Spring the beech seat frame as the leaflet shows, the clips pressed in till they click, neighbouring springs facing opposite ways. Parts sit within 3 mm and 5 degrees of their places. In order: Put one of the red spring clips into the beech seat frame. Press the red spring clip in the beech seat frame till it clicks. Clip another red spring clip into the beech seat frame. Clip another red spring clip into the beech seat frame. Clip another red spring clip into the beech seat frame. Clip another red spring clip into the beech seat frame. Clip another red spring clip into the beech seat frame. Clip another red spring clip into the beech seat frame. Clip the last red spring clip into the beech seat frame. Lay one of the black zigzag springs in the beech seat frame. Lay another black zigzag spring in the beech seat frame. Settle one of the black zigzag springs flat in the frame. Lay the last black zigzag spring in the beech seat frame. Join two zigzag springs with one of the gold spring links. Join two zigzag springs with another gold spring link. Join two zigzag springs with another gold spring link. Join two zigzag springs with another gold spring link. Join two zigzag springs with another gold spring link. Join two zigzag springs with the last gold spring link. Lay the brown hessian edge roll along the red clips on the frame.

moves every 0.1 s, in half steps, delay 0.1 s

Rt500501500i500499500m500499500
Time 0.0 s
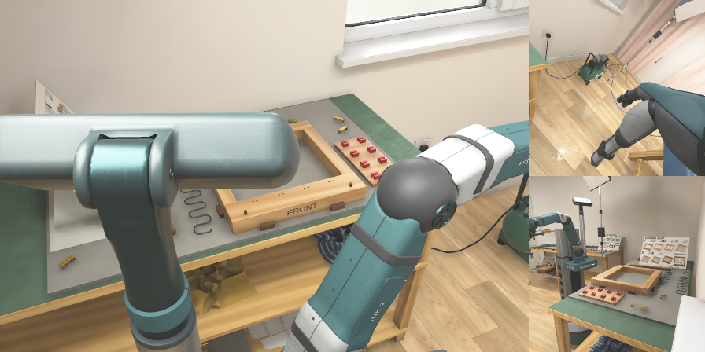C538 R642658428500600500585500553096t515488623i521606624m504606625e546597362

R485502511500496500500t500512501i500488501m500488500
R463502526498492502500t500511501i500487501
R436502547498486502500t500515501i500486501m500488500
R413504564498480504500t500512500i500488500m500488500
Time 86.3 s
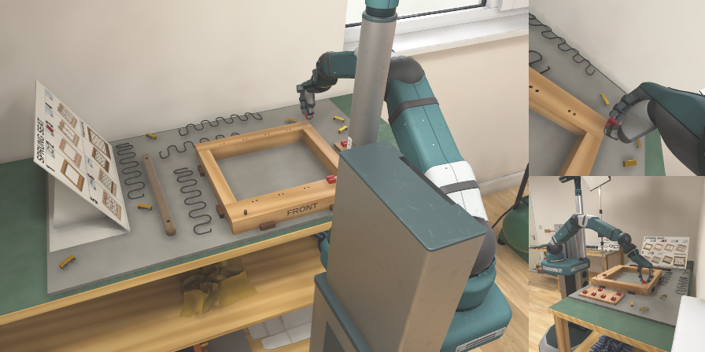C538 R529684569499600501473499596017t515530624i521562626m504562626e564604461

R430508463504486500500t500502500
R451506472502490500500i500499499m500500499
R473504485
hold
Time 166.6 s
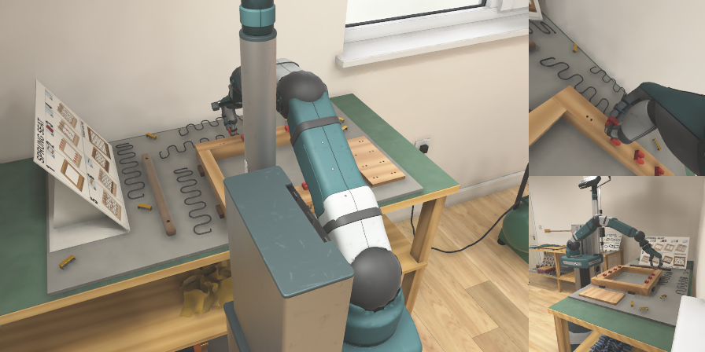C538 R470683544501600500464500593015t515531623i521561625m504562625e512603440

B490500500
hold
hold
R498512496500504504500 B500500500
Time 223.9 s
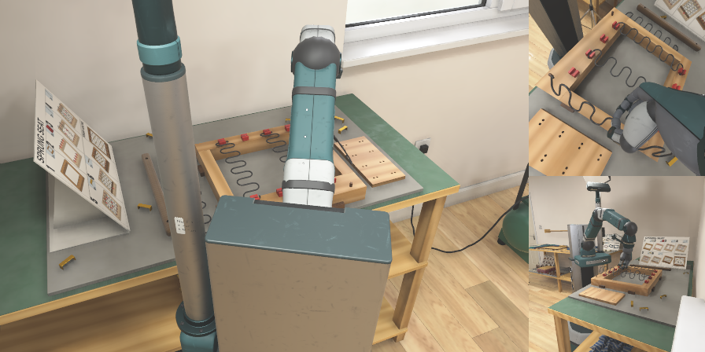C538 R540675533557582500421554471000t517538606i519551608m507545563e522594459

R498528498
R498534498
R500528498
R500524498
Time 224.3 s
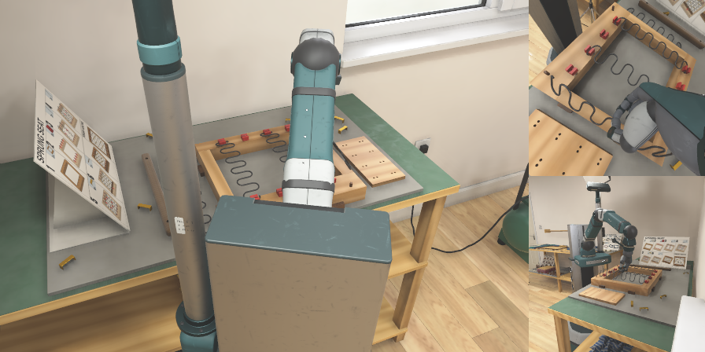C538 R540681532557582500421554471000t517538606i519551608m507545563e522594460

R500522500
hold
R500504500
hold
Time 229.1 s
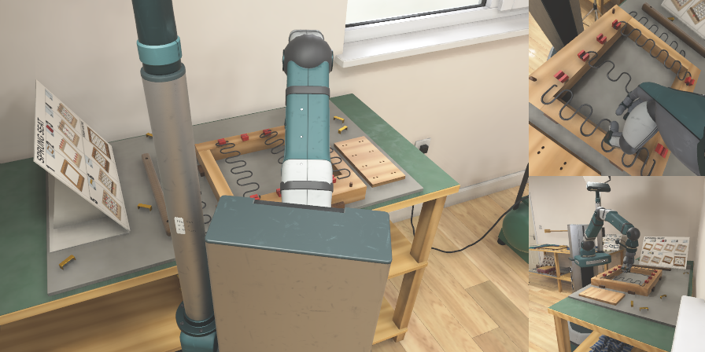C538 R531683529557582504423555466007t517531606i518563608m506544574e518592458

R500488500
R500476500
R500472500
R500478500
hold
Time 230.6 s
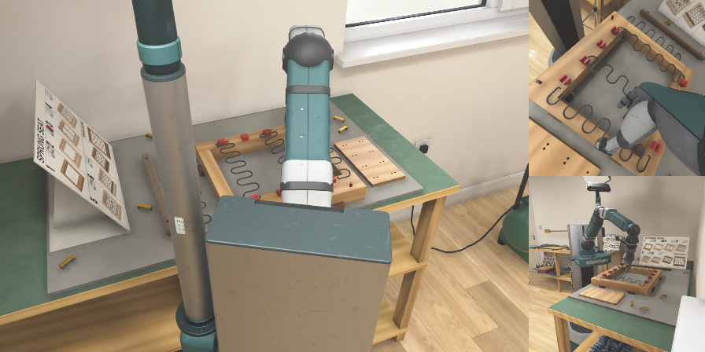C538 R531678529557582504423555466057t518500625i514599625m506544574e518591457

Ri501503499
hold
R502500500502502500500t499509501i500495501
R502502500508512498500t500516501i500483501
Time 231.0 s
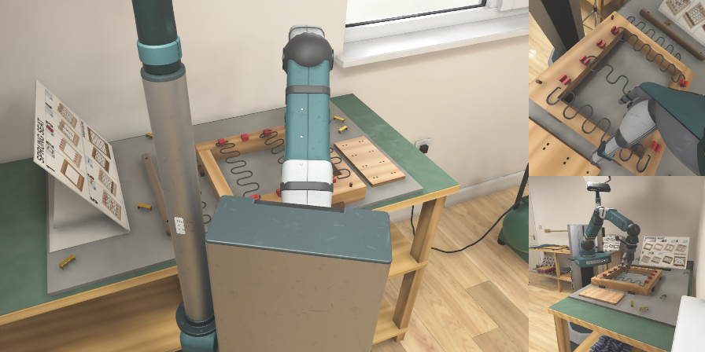C538 R531678529557582504423555466071t515488623i515605624m506544574e518591457

R504502500516524497500
R506502498526538495500t500512500i500487500
R510504498534546496500t500508500i500493500
R510504498538554498500t500503500i500497500
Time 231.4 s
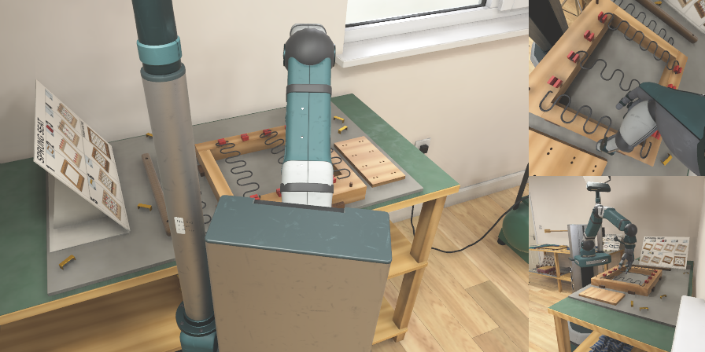C538 R532678529560580503420560490045t516505624i515587625m506544574e518587453

R512504497540556502500i500499500
R510504498540558506500
R510504498540556508500
R510504498541554512500
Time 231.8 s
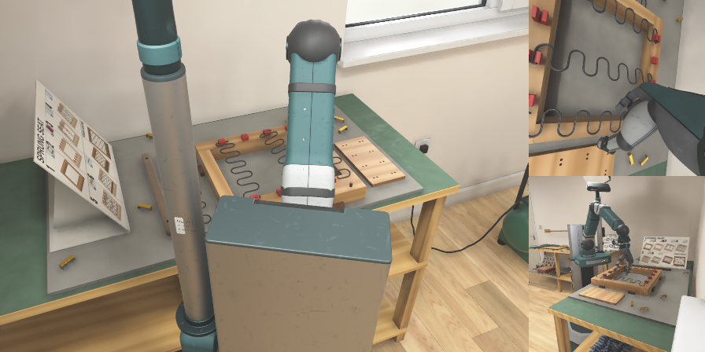C538 R534680529559581501425554538042t516508624i515585625m506544574e519580444

R512504497543554514500t499500500
R512504497543554518500
R512504497541550520500
R510502496539546522500
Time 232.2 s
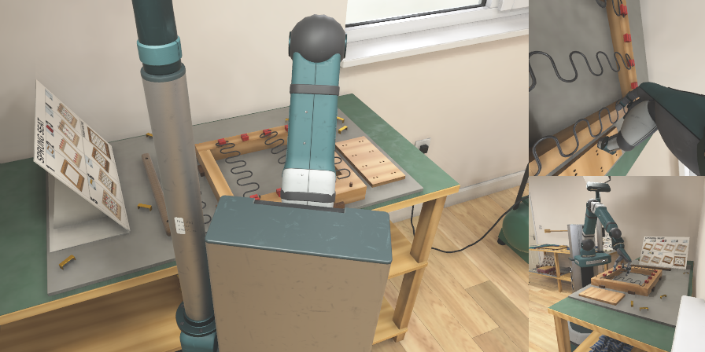C538 R536681528551586504443530577042t515508624i515585625m506544574e519575436

R510502496537540520500
R508502496529530517500
R506502498521520513500
R504502500
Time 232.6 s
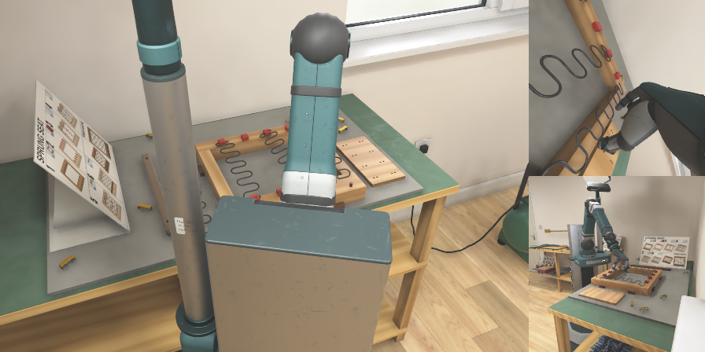C538 R538681528541590513463504593042t515508624i515585625m506544574e520573431

R502502500504504502500
R502502500500500500500
hold
hold
hold
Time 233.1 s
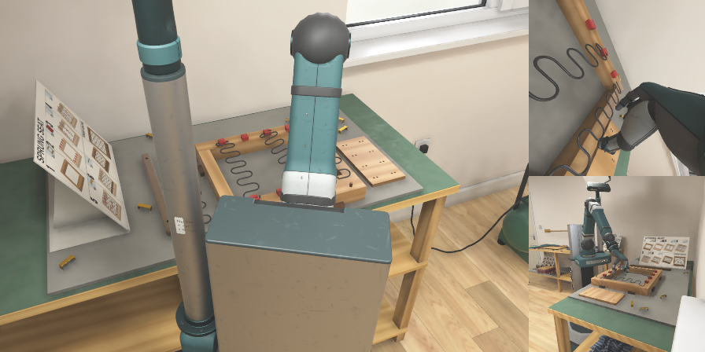C538 R538682528540591514466500594042t515508624i515585625m506544574e520573430

R500518498
R500536496
R500544498
R500538498
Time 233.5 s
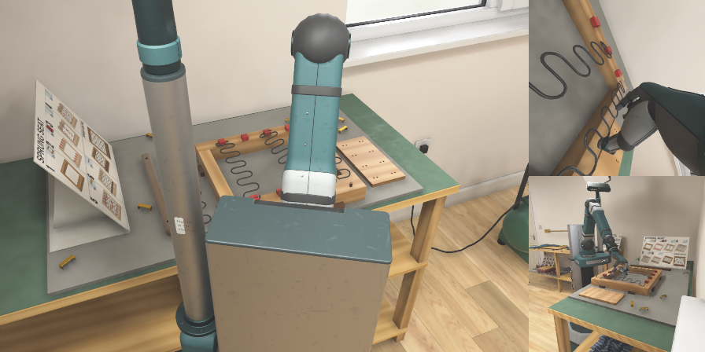C538 R538687528540591514466500594042t515508624i515585625m506544574e521575434

R500522498
hold
R500500500
hold
Rt500504500i500494500
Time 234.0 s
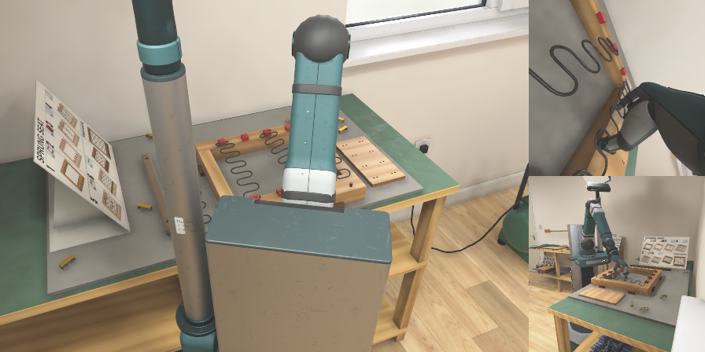C538 R538690527540591514466500594042t515508624i515585625m506544574e521575436

hold
Rt500504500
Rt500504500i500496500
hold
Rt500499500i500499500
R500498500t500501500i500498500m500500499
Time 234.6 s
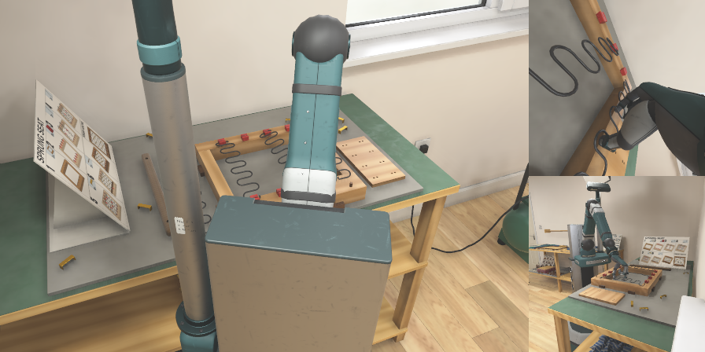C538 R538690527540591514466500594035t515512624i515579625m506544574e521576436

R500484500t500502500i500497500m500500498
R496470498500500502500m500500497
R480466493498500504500t500503500
R461472488498498506500m500500498
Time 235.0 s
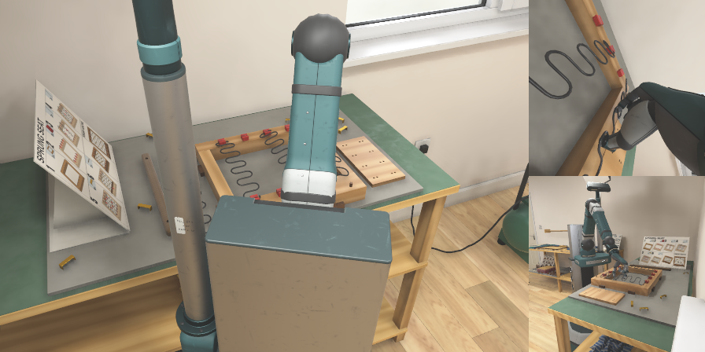C538 R537686527539591514466500594035t515511624i515578625m506544572e521574434

R455484486498496506500t500503500
R459492488498496504500
R476498493498498504500
hold
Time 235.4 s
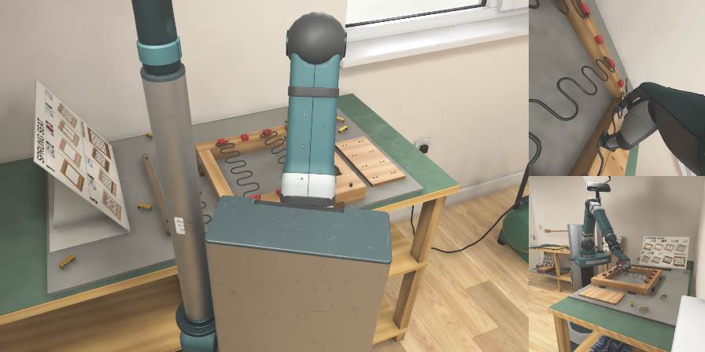C538 R529683525536592514464500593035t515512625i515579625m506544570e518572429

hold
hold
hold
R498508498502500500500
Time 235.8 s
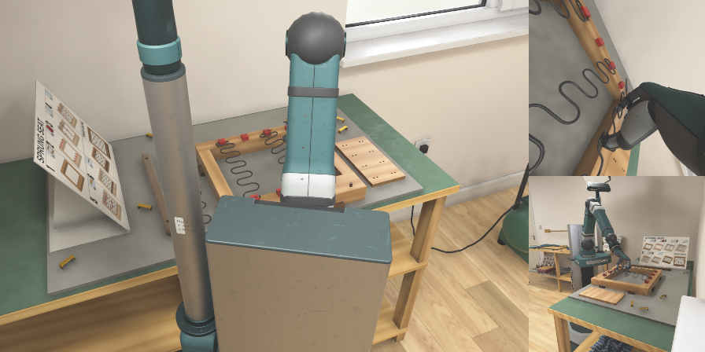C538 R529684525535593513464500593035t515512625i515579625m506544570e518572429

R498516498
R500518500
R500516500
R500514500
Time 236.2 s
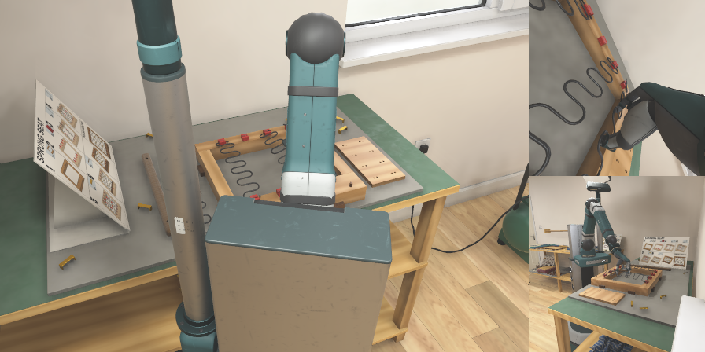C538 R529686524535592514464499593035t515512625i515579625m506544570e518573430

R500514500
R500508500
hold
R500500500502500500500
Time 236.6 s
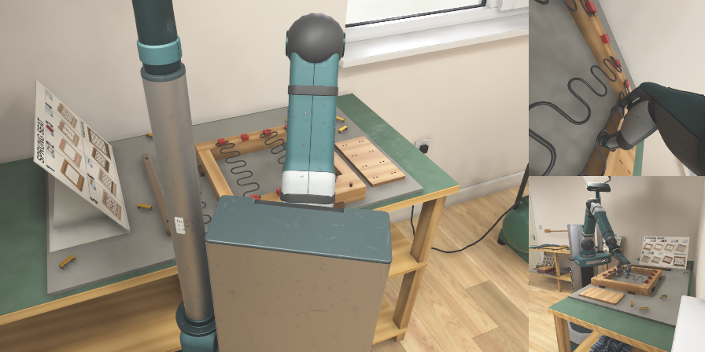C538 R529689524535592514464499593034t515512625i515579625m506544570e518574432

R500500500
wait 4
R500500498
hold
hold
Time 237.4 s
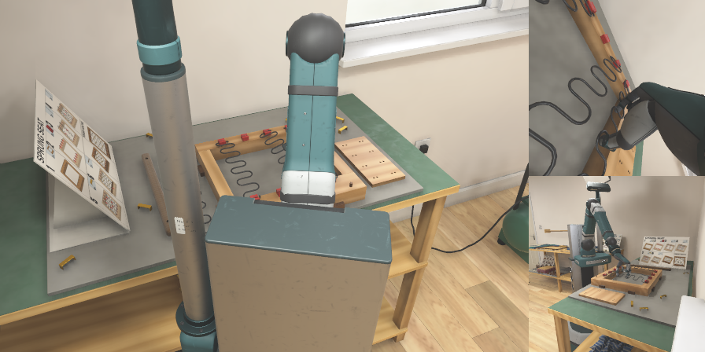C538 R529689524535592515464499593034t515512625i515579625m506544570e518574432

hold
Rt500501500i500498500
Rt500499500i500499500
Rt500498500i500502500
Rt500496500i500504500
Rt500496500i500504500
Rt500498500
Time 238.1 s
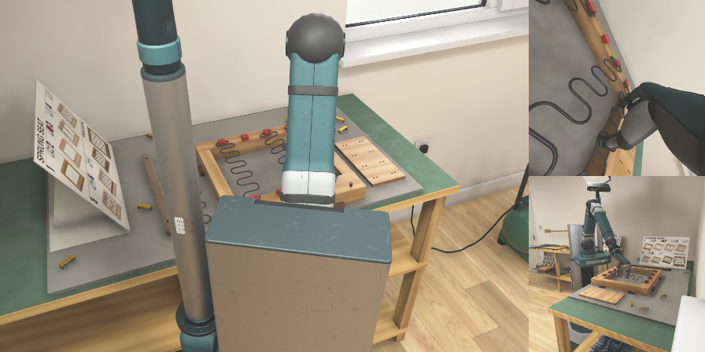C538 R529689524535592515464499593037t515510625i515581625m506544570e518574432

Ri500502500m500500501
Ri500502500m500500503
R498494500500498500500
R496486498m500500503
R494474496
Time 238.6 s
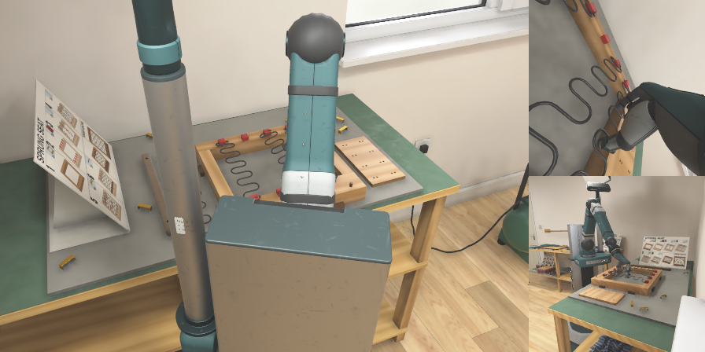C538 R528689524535592515464499593041t515508625i515585625m506544573e518573432

R496466496
R498466498
R498468500
R500476500
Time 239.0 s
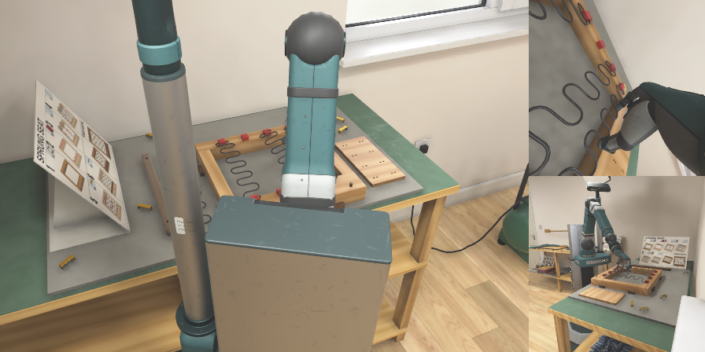C538 R528682524535592515463499593041t515508625i515585625m506544574e517571427

hold
hold
hold
hold
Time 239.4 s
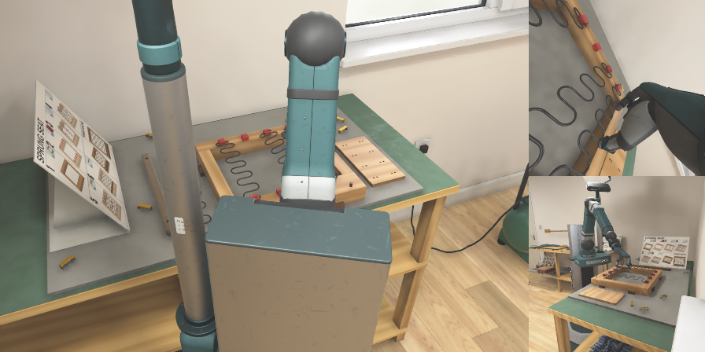C538 R527680524535592515463499593041t515508625i515585625m506544574e517571425

hold
R502522504498502500500
R506544504496502502500
R506552504496502502500
R504542502
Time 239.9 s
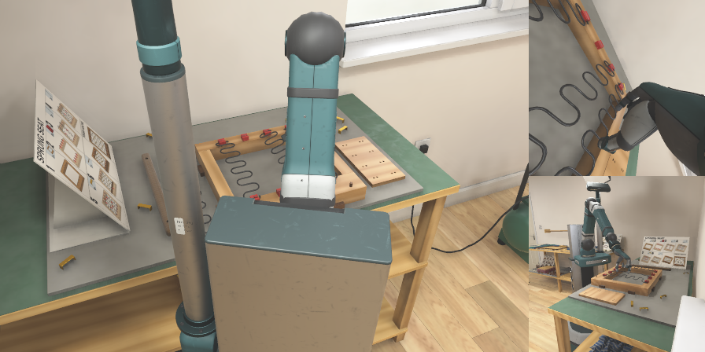C538 R528684524535593514464500593041t515508625i515585625m506544574e518572429

R502524498
hold
R500502500500500500500
hold
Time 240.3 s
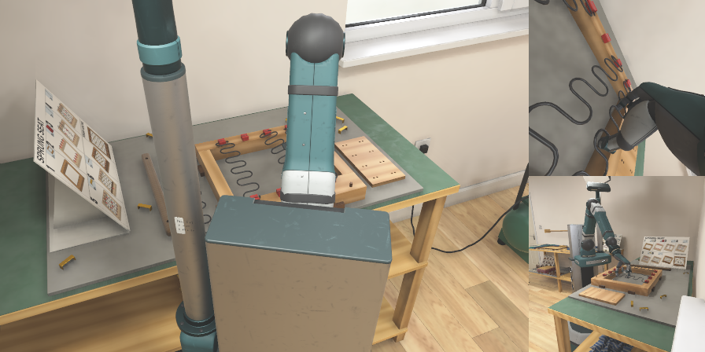C538 R529689524535593513465500594041t515508625i515585625m506544574e518574433

Rt500504500i500495500
hold
Rt500504500i500495500
Rt500503500i500496500
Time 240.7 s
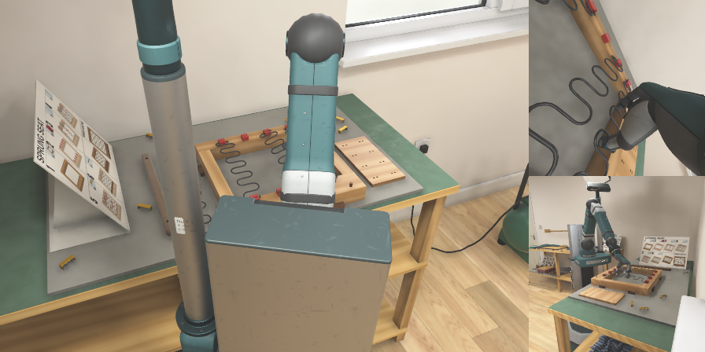C538 R528690524535593513465500594037t515511625i515581625m506544574e518574433

Rt500503500
Rt500499500i500499500
Rt500501500i500498500m500500499
Rm500500498
R500496500t500503500i500497500m500500497
R500486500i500497500m500500497
R500474500
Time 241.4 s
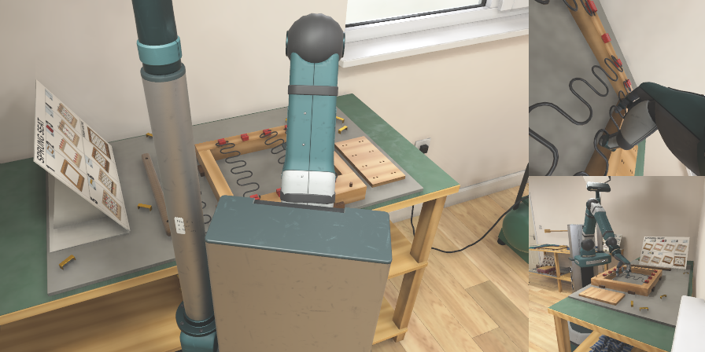C538 R528689524535593513465500594034t515512625i515578625m506544572e518574433

R500470500
R502476500
R502488500
R502494500502498500500
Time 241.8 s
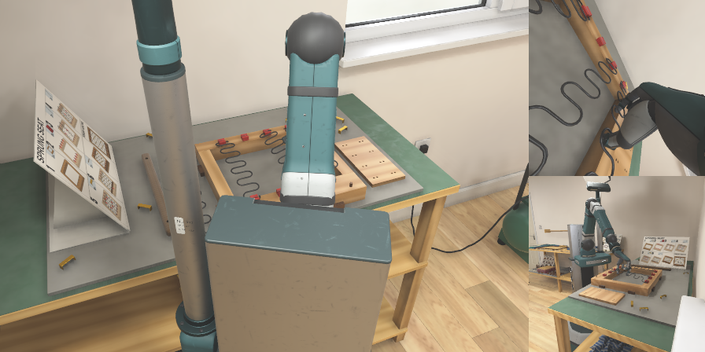C538 R528685525535593513465500593033t515514625i515580626m506544570e518572430

hold
R500498498500500500500
R500500498500500500500
R500500500
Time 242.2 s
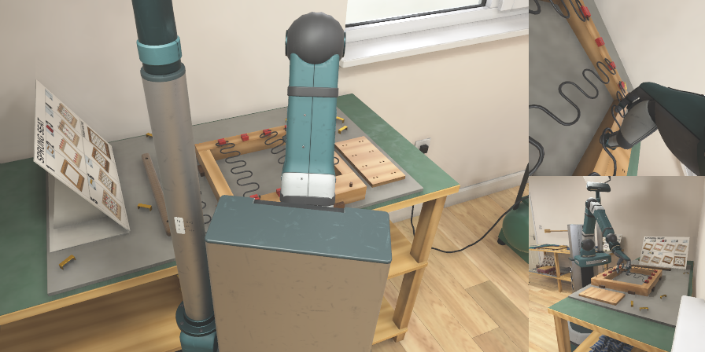C538 R529684525535593513464500593032t515515625i515580626m506544570e518572429

hold
hold
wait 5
R500500496506500500500
R500504494510500500500
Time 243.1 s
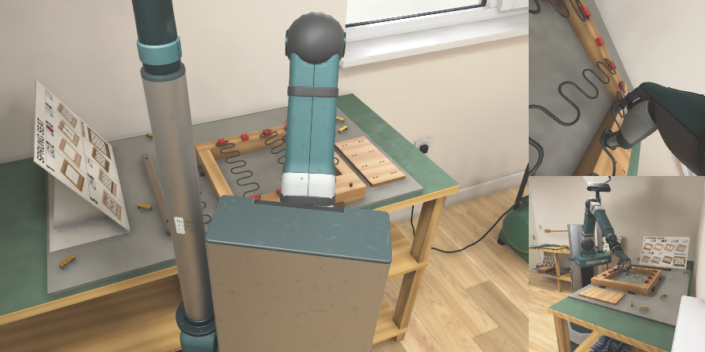C538 R529684525535593513464500593032t515515625i515579626m506544570e518572429

R500506494512500499500
R500506494512500499500
R500506492512500499500
R500506492512500499500
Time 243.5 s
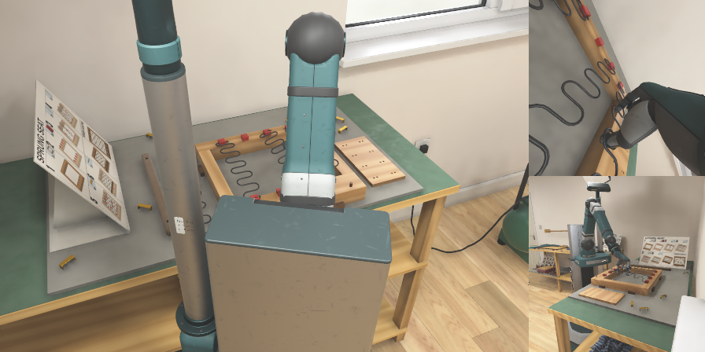C538 R528685525536591520464494593032t515515625i515580626m506544570e518572429

R502506494512500499500
R502506494512500499500
R500510494510500500500
R500514494508500500500
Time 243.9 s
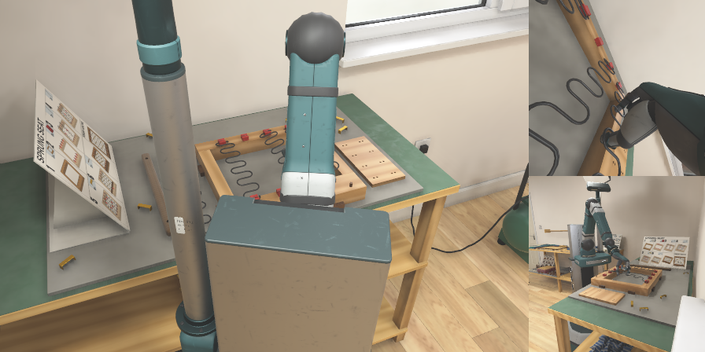C538 R529687524536589527464487592031t515516625i515580626m506544570e518573430

R500518496
R500516496
R500510498
hold
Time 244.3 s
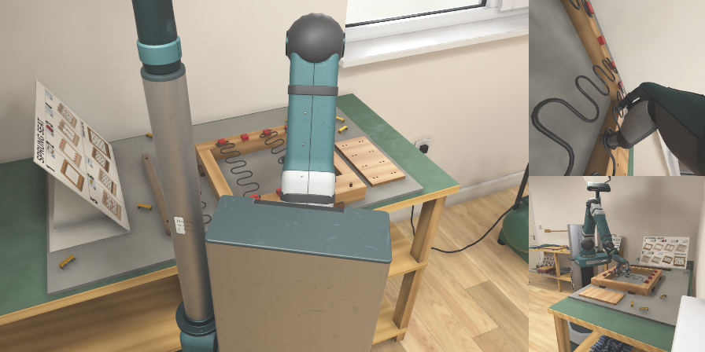C538 R529690524537588530464484592032t515515625i515580626m506544570e518574433

hold
hold
hold
Rt500497500i500499500m500500501
